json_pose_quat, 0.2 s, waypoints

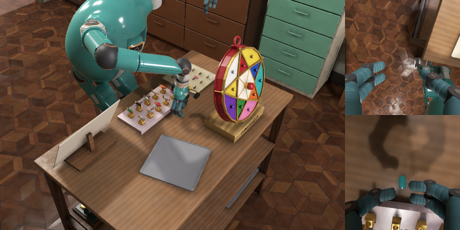R 532 -226 33, 0 1 -100, 5 -100 -1, 20, tips 0 -19 130, 12 17 130, -12 18 130. L 362 379 211, 0 -1 -100, 2 -100 1, 60, tips 0 39 145, 12 -38 146, -12 -38 146. Base. Camera 1063 -1255 1090, -35 64 -68, 87 50 2
{"right": {"position": [0.532, -0.226, 0.033], "rotation": [0.004, -1.000, -0.025, -0.002], "gripper": 0.020, "thumb": [0.000, -0.019, 0.130], "index": [0.012, 0.017, 0.130], "middle": [-0.012, 0.018, 0.130]}, "left": {"position": [0.362, 0.379, 0.211], "rotation": [0.004, 1.000, 0.010, 0.002], "gripper": 0.060, "thumb": [0.000, 0.039, 0.145], "index": [0.012, -0.038, 0.146], "middle": [-0.012, -0.038, 0.146]}, "base": [0.000, 0.000, 0.000]}

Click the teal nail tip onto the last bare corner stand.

{"right": {"position": [0.533, -0.227, 0.028], "thumb": [0.000, -0.019, 0.129], "index": [0.012, 0.018, 0.130], "middle": [-0.012, 0.018, 0.131]}, "left": {"middle": [-0.012, -0.039, 0.146]}}
